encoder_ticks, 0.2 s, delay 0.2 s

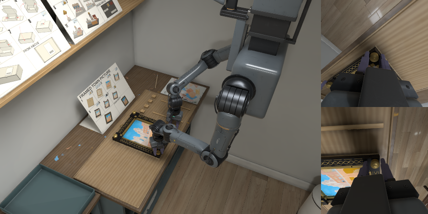R joints 47 22 -90 74 -61 -33 -145, 396 -112 57, 0 -1 -100, -99 -14 0, 36. L joints -1 0 -19 83 4 -82 147, 396 125 57, 0 0 -100, 74 67 0, 32. Torso joints 645. Base. Camera -35 1069 1370, 30 -67 -68, -90 -43 2
2584,2299,1028,2889,1355,1678,403,36,2032,2045,1834,2993,2096,1117,3718,32,645,0,0,2048

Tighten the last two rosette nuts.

2578,2301,1037,2890,1355,1670,432,0,2032,2047,1835,2993,2079,1117,3696,0,645,0,0,2048
